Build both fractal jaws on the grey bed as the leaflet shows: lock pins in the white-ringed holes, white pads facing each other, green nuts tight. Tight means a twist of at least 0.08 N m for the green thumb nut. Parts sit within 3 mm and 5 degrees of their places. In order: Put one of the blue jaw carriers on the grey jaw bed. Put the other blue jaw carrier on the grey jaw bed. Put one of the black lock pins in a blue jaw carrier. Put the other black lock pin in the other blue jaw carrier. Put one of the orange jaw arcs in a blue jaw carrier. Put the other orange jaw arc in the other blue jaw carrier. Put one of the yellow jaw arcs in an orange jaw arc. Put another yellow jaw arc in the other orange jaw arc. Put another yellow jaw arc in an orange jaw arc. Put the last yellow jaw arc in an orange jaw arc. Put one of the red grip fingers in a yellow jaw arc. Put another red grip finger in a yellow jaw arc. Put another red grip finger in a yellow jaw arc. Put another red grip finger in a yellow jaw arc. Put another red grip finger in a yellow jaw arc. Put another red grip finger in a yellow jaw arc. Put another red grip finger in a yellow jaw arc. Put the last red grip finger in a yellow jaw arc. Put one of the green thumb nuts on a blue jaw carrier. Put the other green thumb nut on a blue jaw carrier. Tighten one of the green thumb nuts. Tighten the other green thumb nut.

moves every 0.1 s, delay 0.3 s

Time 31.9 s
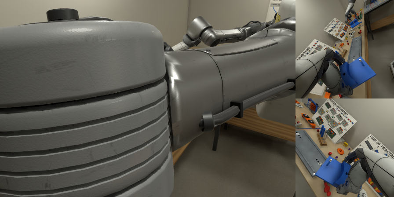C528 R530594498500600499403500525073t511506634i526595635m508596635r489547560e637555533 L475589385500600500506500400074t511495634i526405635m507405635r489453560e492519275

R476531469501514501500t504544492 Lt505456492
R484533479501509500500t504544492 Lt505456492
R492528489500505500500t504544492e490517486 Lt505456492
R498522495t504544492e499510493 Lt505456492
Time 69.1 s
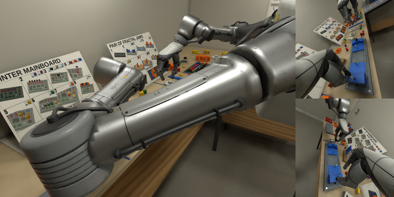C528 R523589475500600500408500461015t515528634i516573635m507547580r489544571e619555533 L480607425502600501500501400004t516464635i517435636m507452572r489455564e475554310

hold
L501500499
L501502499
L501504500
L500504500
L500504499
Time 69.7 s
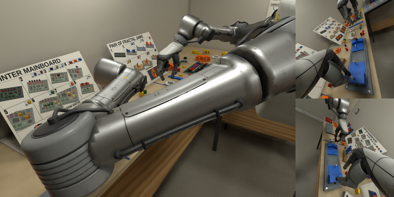C528 R523589475500600500408500461015t515528634i516573635m507547580r489544571e619555533 L480608425502600501500501400004t516464635i517435636m507452572r489455564e475555310

L501502499
hold
hold
hold
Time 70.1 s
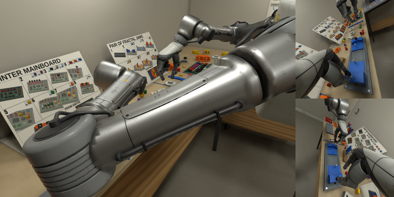C528 R523589475500600500408500461015t515528634i516573635m507547580r489544571e619555533 L480610425502600501500501400004t516464635i517435636m507452572r489455564e475556310

L501503500
L501508499
L501511499
L501510499
L501508499
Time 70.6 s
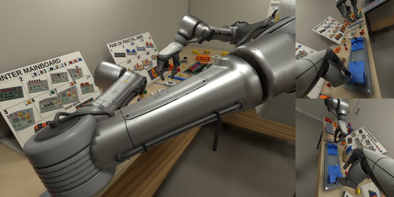C528 R523589475500600500408500461015t515528634i516573635m507547580r489544571e619555533 L480610425502600501500501400004t516464635i517435636m507452572r489455564e475556311

L501506499
L501504500
L501504500
L501504499
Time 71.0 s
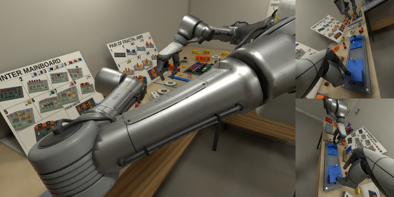C528 R523589475500600500408500461015t515528634i516573635m507547580r489544571e619555533 L480615425502600501500501400004t516464635i517435636m507452572r489455564e476559311

L501505499
L501505499
L501505499
L501503500
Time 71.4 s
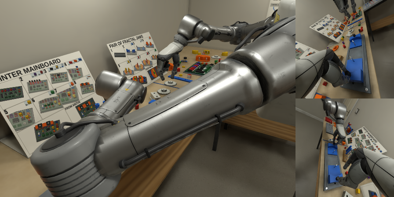C528 R523589475500600500408500461015t515528634i516573635m507547580r489544571e619555533 L480617425502600501500501400004t516464635i517435636m507452572r489455564e477560311

L501502500
hold
hold
Lt501496499i501505499
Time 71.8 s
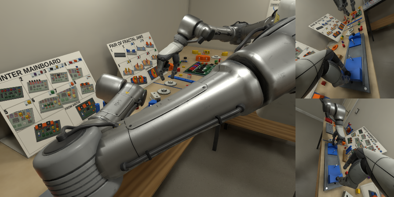C528 R523589475500600500408500461015t515528634i516573635m507547580r489544571e619555533 L480619425502600501500501400004t516464635i517435636m507452572r489455564e477562311

Lt500499500i500502500
Lt500501500i500499500
hold
Lt500501500i500499500
Li500498500
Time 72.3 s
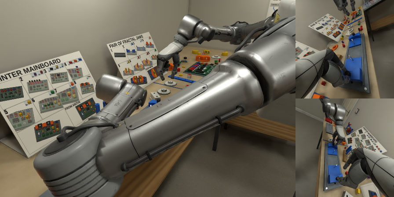C528 R523589475500600500408500461015t515528634i516573635m507547580r489544571e619555533 L480619425502600501500501400004t516464635i517435636m507452572r489455564e477562311

Lt499503500i499496500
Lt499506499i499491499m500500502r500501502
Li499489499r500501504
Li499492500m500500502r500501505
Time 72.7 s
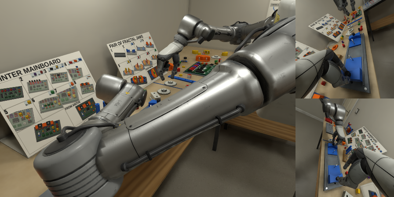C528 R523589475500600500408500461015t515528634i516573635m507547580r489544571e619555533 L480619425502600501500501400006t516466635i517435636m507452573r489455564e477562311

Lt500501500i500499500m500500502r500500504
L500497499i500503500m500500502r500500503
L500494499m500500502
L501488500i500502500m499500502
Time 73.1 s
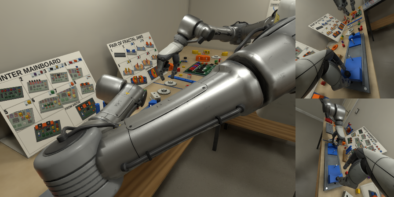C528 R523589475500600500408500461015t515528634i516573635m507547580r489544571e619555533 L480619425502600501500501400017t515471634i516424635m507452575r489456569e477562311

L501482499m499500502
L500473495m500500502
L498468488m500500502
L495467474499499501500m500500502e499468478
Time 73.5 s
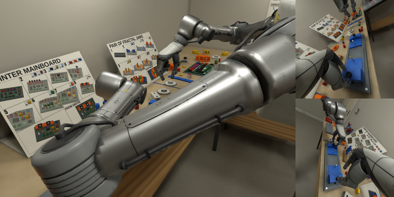C528 R523589475500600500408500461015t515528634i516573635m507547580r489544571e619555533 L480616425502600501500501400016t515471634i516427635m507453577r489456571e477561311

L491471461e505463464
L489474454500498500500e511461459
L488476452500498500500
L488478451499498500500
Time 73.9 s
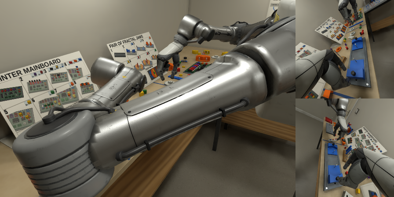C528 R523590475500600500408500461015t515528634i516573635m507547580r489544571e619555533 L478604417501600501501501400016t515472634i516427635m507453579r489456571e476551305

L489479453499498500500
L491482460499498500500
L493486470
L497492484
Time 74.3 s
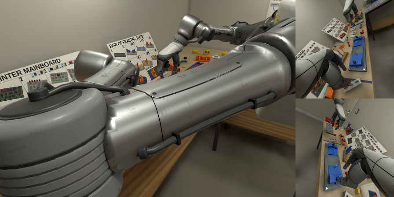C528 R523589475500600500408500461015t515528634i516573635m507547580r489544571e619555533 L473594398500600501504501400016t515472634i516427635m507453580r489456571e483535287

hold
hold
hold
L501499499
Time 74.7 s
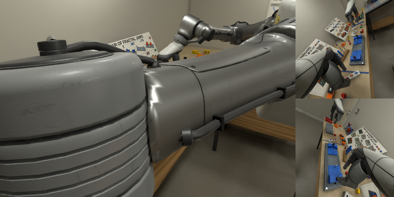C528 R523589475500600500408500461015t515528634i516573635m507547580r489544571e619556533 L470590387500600501506501400016t515472634i516427635m507453580r489456571e490523277

B502496498
B505489495
B508481492
B511473489
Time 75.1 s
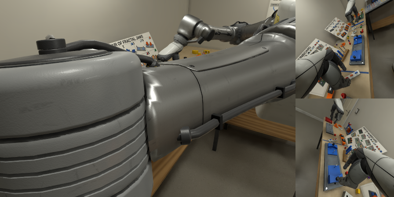C528 R523589475500600500408500461015t515528634i516573635m507547580r489544571e619556533 L470590387500600500506500400016t515472634i516427635m507453580r489456571e490523277

B514466486
B517459483
B520452480
B522446478
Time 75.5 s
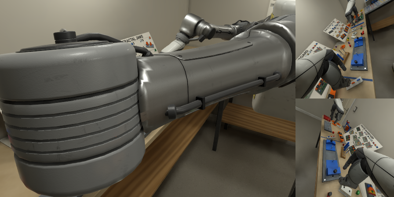C528 R527589486500600500407500463015t515528634i516573635m507547580r489544571e624555540 L472590400500600500503500400016t515472634i516427635m507453580r489456571e489523288

B524442476
B525438474
B526435473
B527432472
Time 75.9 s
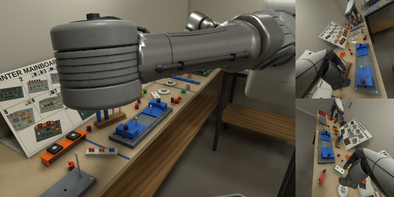C528 R538589513500600500405500469015t515528634i516573635m507547580r489544571e636555560 L477590431500600500497500400016t515472634i516427635m507453580r489456571e488523315

B527432472
B527432472
B527433472
B526435473
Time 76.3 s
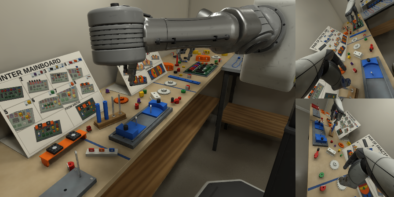C528 R554589548500600500403500476015t515528634i516573635m507547580r489544571e655555586 L487590470500600500489500401016t515472634i516427635m507453580r489456571e489523354

B525438474
B524443476
B522447478
B519453480
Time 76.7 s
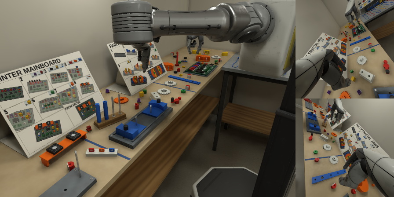C528 R574590581500600500401500484015t515528634i516573635m507547580r489544571e678555612 L501590510500600500481500402016t515472634i516427635m507453580r489456571e493523393

B517459483
B514466486
B511473489
B508481492
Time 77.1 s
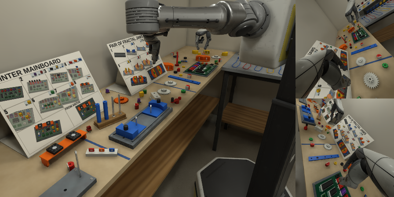C528 R591590606500600500400500490015t515528634i516573635m507547580r489544571e697555631 L514590539500600500475500403016t515471634i516427635m507453580r489456571e498523425

B504490495
hold
hold
hold
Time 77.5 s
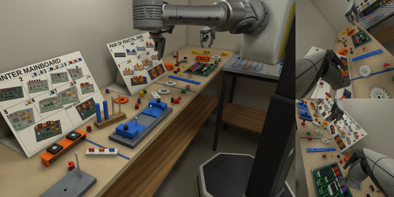C528 R600590618500600500400500493015t515528634i516573635m507547580r489544571e708555640 L520589553500600500472500404016t515471634i516427635m507453580r489456571e502523441

hold
hold
hold
hold
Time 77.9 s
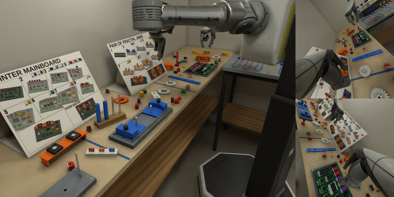C528 R599589617500600500400500493015t515528634i516573635m507547580r489544571e709555641 L520590553500600500472500404016t515472634i516427635m507453580r489456571e502523443

hold
R504505519500510500500t500497500i500502500 L504499519500497500500t500502500i500498500
R508510540500521500500t499494500i500506500 L508499540500493500500t499506500i500495500
R511514552500527500500t499491500i500509501 L511499553500491500500t499509500i500492500
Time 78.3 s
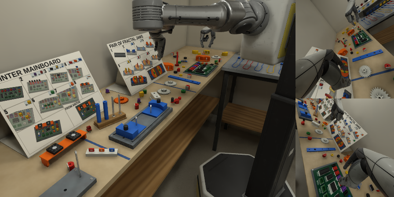C528 R600589618500600500400500493015t515528634i516573635m507547580r489544571e709556641 L520590553500600500472500404016t515472634i516427635m507453580r489456571e502523443

R512515555500529500500t498490500i500510501 L512499556500490500500t498510500i500490500
R512515555501530500500t498489500i500510500 L512499557501489501500t498511500i500489500
R512514555501530500500t498489500i500510500 L512499556501489501500t498511500i500489500
R511514554501530500500t499491500i500509500 L512499556501490501500t499510500i500490500
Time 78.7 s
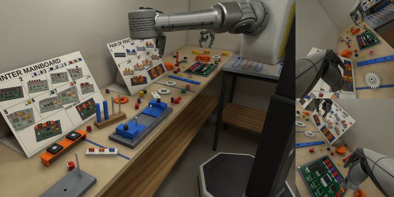C528 R602594634500600499403501523026t514521634i516581636m507547580r489544571e713557639 L523590569501600500481500402026t514479634i516420635m507453580r489456571e498532455

R511515555502530500500 L511499557501490501500i500494500
R511515555502530500500 L511502557501490501500
R511515554501530500500 L511506556501490501500
R510516549501527500500 L511512554501490501500e517516556
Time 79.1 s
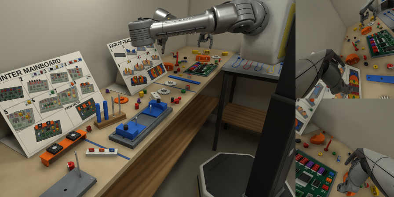C528 R607600657500600498421501561045t512509634i516593636m507547580r489544571e715562637 L527590593501600499496500400046t512492634i516406635m507453580r489456571e497544480

R509517542502523500500 L511519552501490500500e521518553
R506518529502517500500 L510527547501491501500e524521548
R503518516502510500500 L509535541501492501500e525524540
R502515506501505500500 L507538533501494501500
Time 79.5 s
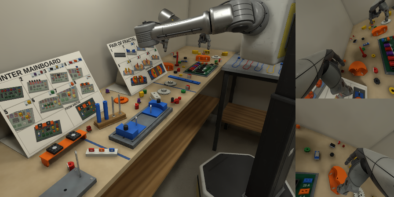C528 R611607679500600498451501587047t511507634i516595636m507547580r489544571e711567636 L532593616500600499510499400048t511493634i516405635m507453580r489456571e502551505

R501511501 L505537525502495501500
R500507499 L503530515502497501500
R500504499 L502524507
R500502498 L501517502501499500500
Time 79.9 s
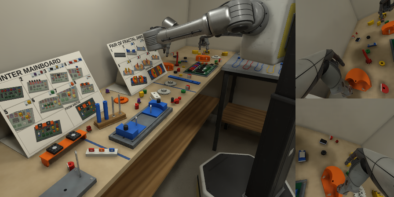C528 R612614686499600499463501593047t511507634i516595636m507547580r489544571e707572635 L535608633500600499520498402048t511493634i516405635m507453580r489456571e511559521

R500501498 L500512500
L500508499
L500505498
R499499499 L500503498
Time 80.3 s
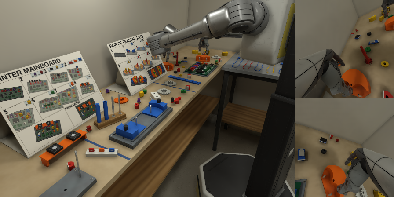C528 R612617686500600499463500593047t511507634i516595636m507547580r489544571e707573634 L536617636500600500522500402048t511493634i516405635m507453580r489456571e516566525

hold
L500500499
hold
hold
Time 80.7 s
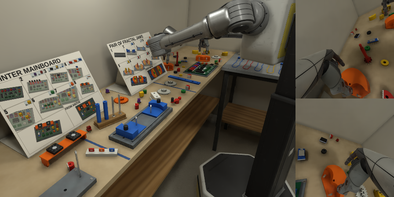C528 R612617686500600500463500593047t511507634i516595636m507547580r489544571e707573634 L536620636500600500522500402048t511493634i516405635m507453580r489456571e517567525

hold
hold
hold
R500498498 L499499498
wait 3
R499509499501499500500 L500505499
R499518500501497500500 L499512499500501500500
